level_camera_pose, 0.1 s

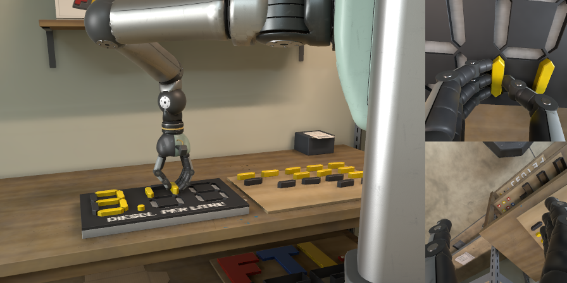R 586 148 951, 0 100 0, -96 0 29, 126, tips 0 -75 145, 23 74 147, 0 74 147, -23 74 147. L -112 375 1093, -1 100 -1, -95 -1 -32, 12, tips 0 16 144, 23 -13 147, 0 -13 146, -23 -13 146. Base. Camera 425, 0 23 97, 100 1 0
R647537488500600500404500529126t500500500i500500500m500500500r500500500 L472594523499600499405499468012t500500500i500500500m500500500r500500500 B500500500

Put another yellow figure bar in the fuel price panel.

L472594523499600499405499468000t500493497i500504498m500504499r500504499
